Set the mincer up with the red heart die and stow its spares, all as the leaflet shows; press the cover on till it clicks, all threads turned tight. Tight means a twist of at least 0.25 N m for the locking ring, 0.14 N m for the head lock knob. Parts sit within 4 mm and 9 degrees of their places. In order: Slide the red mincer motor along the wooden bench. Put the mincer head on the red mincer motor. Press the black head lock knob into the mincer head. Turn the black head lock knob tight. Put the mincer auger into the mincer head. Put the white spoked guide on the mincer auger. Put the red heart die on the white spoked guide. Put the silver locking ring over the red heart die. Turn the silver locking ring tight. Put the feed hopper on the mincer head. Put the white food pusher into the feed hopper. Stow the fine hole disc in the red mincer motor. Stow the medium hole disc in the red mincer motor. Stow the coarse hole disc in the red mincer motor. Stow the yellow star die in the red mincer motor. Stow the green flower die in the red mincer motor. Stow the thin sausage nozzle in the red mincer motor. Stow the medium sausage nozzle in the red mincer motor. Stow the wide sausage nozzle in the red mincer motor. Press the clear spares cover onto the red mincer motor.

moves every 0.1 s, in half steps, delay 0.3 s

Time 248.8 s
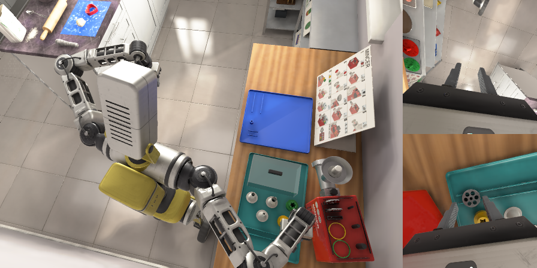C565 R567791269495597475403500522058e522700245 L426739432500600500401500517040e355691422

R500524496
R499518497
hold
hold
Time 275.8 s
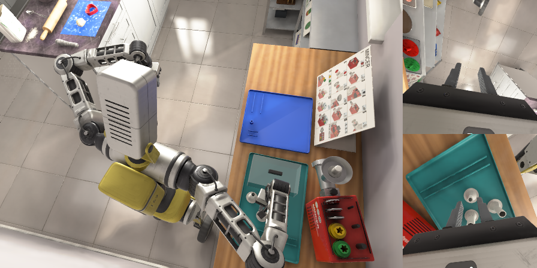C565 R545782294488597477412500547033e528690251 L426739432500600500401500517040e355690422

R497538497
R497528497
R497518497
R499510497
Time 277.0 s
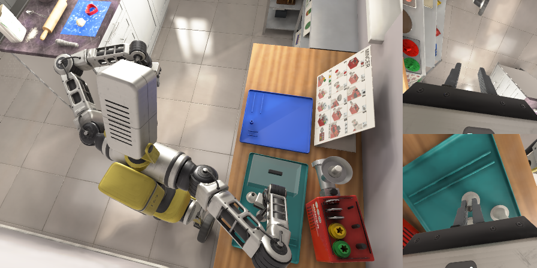C565 R544794293488597477412500547012e533693254 L426739432500600500401500517040e355690422

R509474500499500497500e481496483
R518446499500498491500
R538424497499496482500
R558416497499496473500
R569412493497498468500
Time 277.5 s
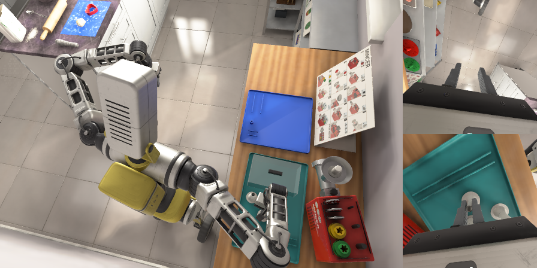C565 R544792293489597477412501547012e531692253 L426739432500600500401500517040e355690422

R574410491495498467500e465484485
R575408490494500469500e473490488
R576408488494502469500e481490494
R575408485493504471500e488488497
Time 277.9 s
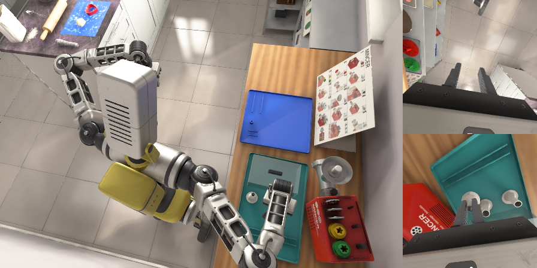C565 R557772292510597476413520544012e522687248 L426739432500600500401500517040e355690422

R574408482492504474500e496490500
R574408482493506477500
R572410482494508480500
R573412480492510483500
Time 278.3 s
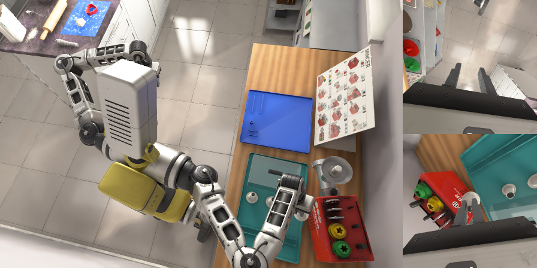C565 R573751289530591471420540544012e518685246 L426739432500600500401500517040e355690423

R573416478492512488500
R575432474494514499500
R577452475493516510500
R574480481495514522500e573512552
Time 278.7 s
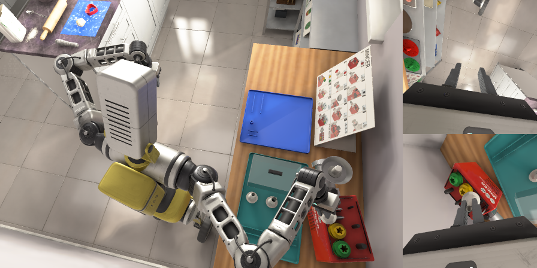C565 R589732285540585464429553547012e520682249 L426739432500600500401500517040e355690423

R568506491498512530500
R562518504503508532500e577522572
R561518516508502532500e573526581
R547514521509498524500
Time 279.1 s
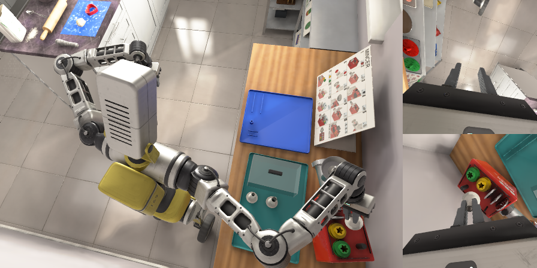C565 R605723280526587458429546553012e532682258 L426739432500600500401500517040e354690422

R530514520509496515500
R521508521509494510500
R518508519509496510500
R520510520509496510500
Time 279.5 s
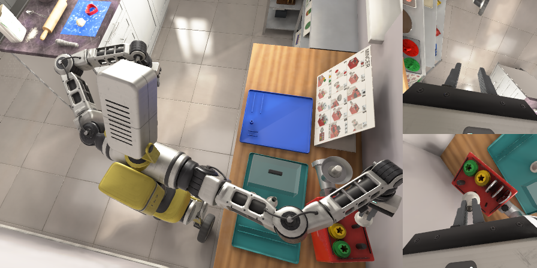C565 R616727283506593463422527556012e547688273 L426739432500600500401500517040e354690422

R515516524510490511500
R507528534514484517500
R496534533513484519500
R488536521510490517500
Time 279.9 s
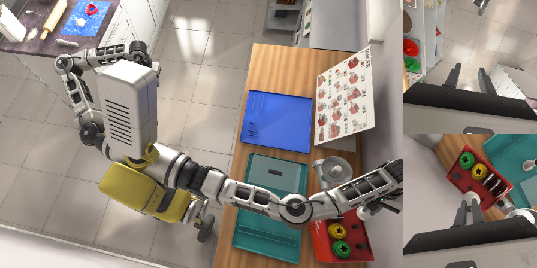C565 R620729287499595469418517555012e552690282 L426739432500600500401500517040e354690422

R485528509506494511500
R490514502
R497504501
R500500500499500502500
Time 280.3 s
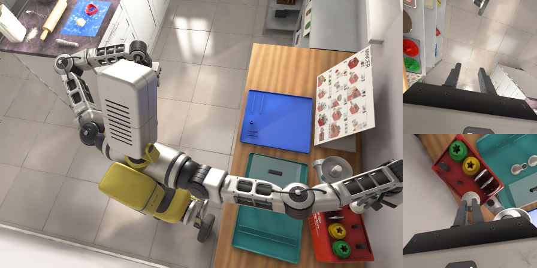C565 R619736293489597477412502548012e555690289 L426739432500600500401500517040e355690422

hold
hold
R500500500
hold
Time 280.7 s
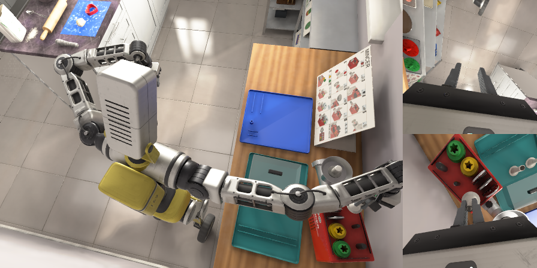C565 R618737293488597477412500547012e555691289 L426739432500600500401500517040e355690422

hold
R500522500
R500544500
R501552498
R503546499501500498500
R500534500
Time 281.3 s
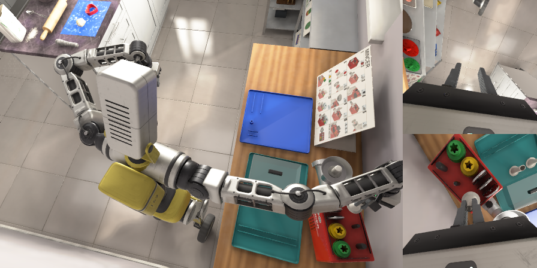C565 R618738293488597477412500547012e555692289 L426739432500600500401500517040e355690422

R500524500
R500514500
hold
R500502500
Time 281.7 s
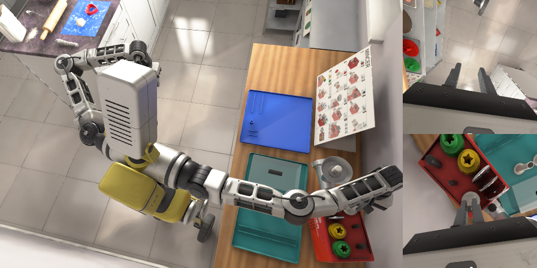C565 R618749293489597478412500547012e555697286 L426739432500600500401500517040e355690422

hold
R500502500502500501512
hold
R500502500500500500500
hold
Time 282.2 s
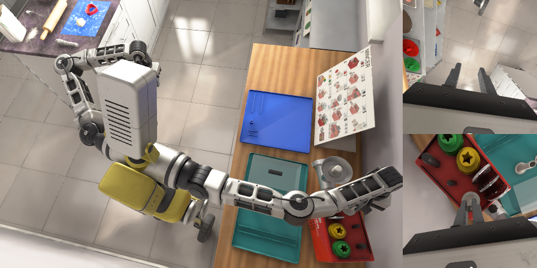C565 R618750293489597478412500547012e555697286 L426739432500600500401500517040e355690422

hold
hold
R500468500
R502438501500498500500
R503428503504486495500
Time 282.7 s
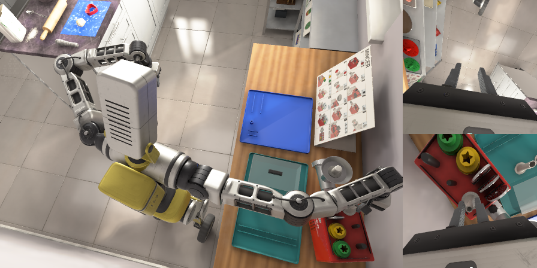C565 R618751293488597478412500547024e555698286 L426739432500600500401500517040e355690422

R502436505509472491500e488500468
R498458504509468491500e491516461
R491484505508472497500e489522466
R485498509506474501500e491516472
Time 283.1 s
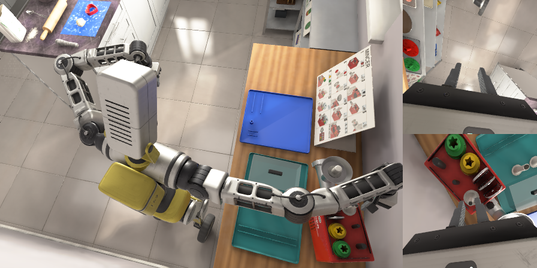C565 R619740294491597479410501543024e555693286 L426739432500600500401500517040e355690422

R483502510506476501500e485504469
R482502507506476501500e483486470
R474504508508470501505e475466467
R456512515514458504500e463458455
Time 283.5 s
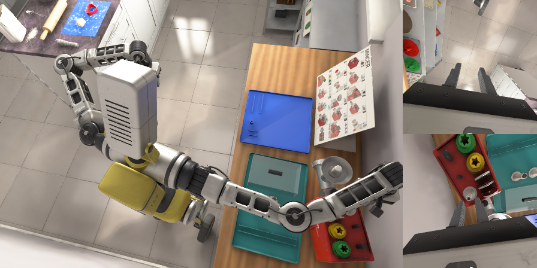C565 R617734295499599484403502522024e552697278 L426739432500600500401500517040e355690422

R441520520519452506500e457466448
R421528524522448510500
R407536531526446511504
R400540532529450513500
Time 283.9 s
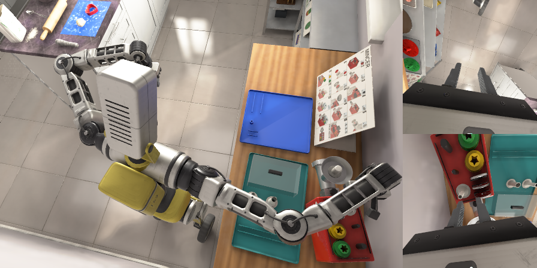C565 R611736298501600490400501498029e547691270 L426739432500600500401500517040e355690422

R398540531530458511500
R398538531530466511500
R400538532530472511500
R401542530529478509500
